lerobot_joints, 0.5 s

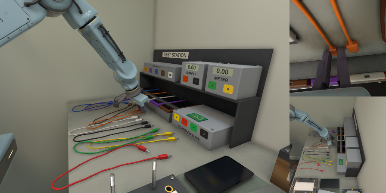R joints -19 46 -4 95 -11 18 11, 668 164 17, 41 4 -91, -12 99 -1, 11. Torso joints 490. Base. Camera 380 -433 275, 44 85 -28, 89 -45 2
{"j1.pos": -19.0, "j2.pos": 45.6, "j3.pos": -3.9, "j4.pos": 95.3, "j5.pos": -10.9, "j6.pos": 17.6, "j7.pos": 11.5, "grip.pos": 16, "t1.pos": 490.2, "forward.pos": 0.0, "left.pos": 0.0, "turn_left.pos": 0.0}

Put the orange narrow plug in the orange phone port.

{"j1.pos": -25.3, "j2.pos": 39.8, "j3.pos": -7.6, "j4.pos": 95.5, "j5.pos": -11.7, "j6.pos": 24.9, "j7.pos": 14.3, "grip.pos": 0, "t1.pos": 490.0, "forward.pos": 0.0, "left.pos": -0.2, "turn_left.pos": 0.0}
